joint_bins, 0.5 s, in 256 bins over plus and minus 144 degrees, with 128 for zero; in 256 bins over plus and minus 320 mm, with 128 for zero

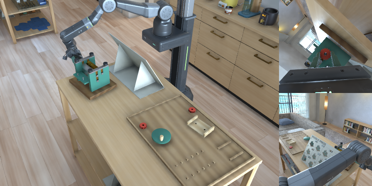R joints 10 82 31 73 85 19, 785 64 88, 14 94 -30, -69 -12 -71, 35. Torso joints 491. Base. Camera 1235 1564 1073, -41 -66 -63, -85 52 0

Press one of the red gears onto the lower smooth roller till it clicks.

127 127 130 128 127 127 50 128 128 128 128
